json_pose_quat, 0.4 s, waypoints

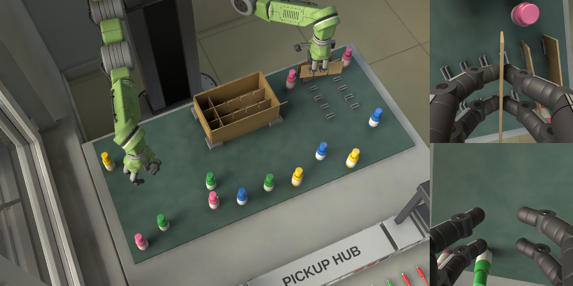R 586 -291 155, 0 0 -100, -26 96 0, 31, tips 19 -23 146, 18 23 147, -18 23 146, -18 -24 147. L 452 411 170, 0 1 -100, -95 30 0, 0, tips 19 6 146, 18 -7 146, -18 -6 146, -18 6 146. Base. Camera 1333 -285 1647, -45 15 -88, 39 92 -4
{"right": {"position": [0.586, -0.291, 0.155], "rotation": [0.000, 0.133, -0.991, 0.001], "gripper": 0.031, "thumb": [0.019, -0.023, 0.146], "index": [0.018, 0.023, 0.147], "middle": [-0.018, 0.023, 0.146], "ring": [-0.018, -0.024, 0.147]}, "left": {"position": [0.452, 0.411, 0.170], "rotation": [0.001, -0.593, 0.806, 0.003], "gripper": 0.000, "thumb": [0.019, 0.006, 0.146], "index": [0.018, -0.007, 0.146], "middle": [-0.018, -0.006, 0.146], "ring": [-0.018, 0.006, 0.146]}, "base": [0.000, 0.000, 0.000]}

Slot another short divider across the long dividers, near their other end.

{"right": {"rotation": [-0.001, 0.133, -0.991, 0.001], "index": [0.018, 0.023, 0.146], "ring": [-0.018, -0.024, 0.146]}, "left": {"position": [0.450, 0.272, 0.206], "rotation": [-0.002, -0.377, 0.926, 0.000], "thumb": [0.019, -0.017, 0.132], "index": [0.018, 0.026, 0.124], "middle": [-0.018, 0.028, 0.124], "ring": [-0.018, -0.025, 0.125]}}
